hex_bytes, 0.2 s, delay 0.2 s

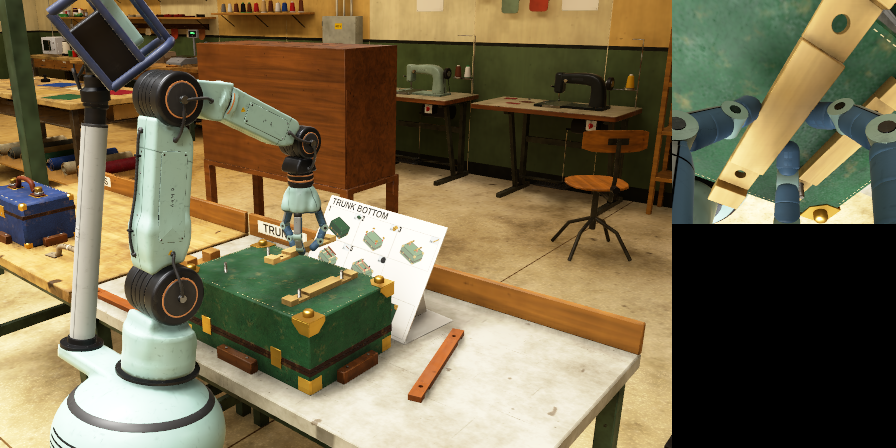R -84 534 1485, 1 100 -1, 77 -1 -64, 33, tips 0 -27 147, 19 15 145, -18 14 145. Base. Camera 774, 0 31 95, 100 1 0

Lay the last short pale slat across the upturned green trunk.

7DD5DB811806814831DDF8008008008017F37FC7F57F2807800800800
